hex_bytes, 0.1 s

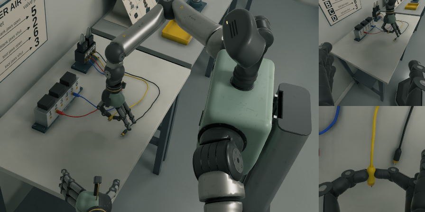R -36 1276 1180, 1 99 -11, 94 -5 -35, 6, tips 0 -14 127, 23 87 141, 0 10 130, -23 85 142. L -70 1013 687, -19 37 91, 97 18 14, 126, tips 0 76 145, 23 -74 147, 0 -74 147, -23 -74 147. Base. Camera 1333, 9 70 70, 99 -12 0

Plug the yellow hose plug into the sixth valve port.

84A7607C389077C99FFFF800800800800800800800800800800800800803801803800800800000800800800800800800800800800800800800800800800
